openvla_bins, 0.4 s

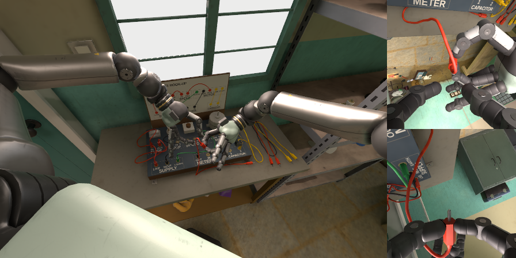R 43 75 583, -79 61 9, 29 49 -82, 8, tips 0 -16 129, 23 96 135, 0 10 131, -23 98 133. L 5 30 546, 62 72 31, 77 -63 -9, 22, tips 0 21 145, 23 -102 129, 0 -19 146, -23 -102 129. Base. Head 22 50. Camera 684, 0 -64 -77

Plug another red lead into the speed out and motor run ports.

128 128 128 128 128 128 0 128 128 128 128 128 128 128 128 128 128 128 128 144 145 146 134 139 133 45 128 128 128 128 128 128 128 128 128 128 128 128 128 128 128 128 128
